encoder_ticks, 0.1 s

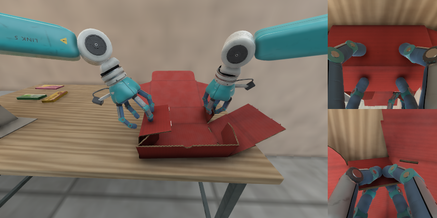R joints 70 44 -76 89 63 -70 -71, 558 -192 853, 32 0 -95, -66 72 -22, 8, tips 0 -9 123, 10 0 124, 0 12 124, -12 0 124. L joints 72 38 -76 85 -86 57 100, 494 54 866, 0 -45 -89, 71 63 -32, 63, tips 0 38 123, 37 0 123, 0 -38 123, -38 0 124. Torso joints 446. Base. Head -2 28. Camera 167 -3 1067, 88 -3 -47, -3 -100 0
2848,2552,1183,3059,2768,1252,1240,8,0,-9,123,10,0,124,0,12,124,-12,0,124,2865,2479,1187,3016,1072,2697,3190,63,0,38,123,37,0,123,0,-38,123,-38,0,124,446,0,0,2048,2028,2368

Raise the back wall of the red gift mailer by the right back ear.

2849,2551,1183,3057,2769,1253,1239,0,0,-6,123,4,0,122,0,6,122,-6,0,122,2862,2478,1185,3011,1071,2697,3186,48,0,38,124,38,0,123,0,-32,123,-38,0,124,446,0,0,2048,2028,2368
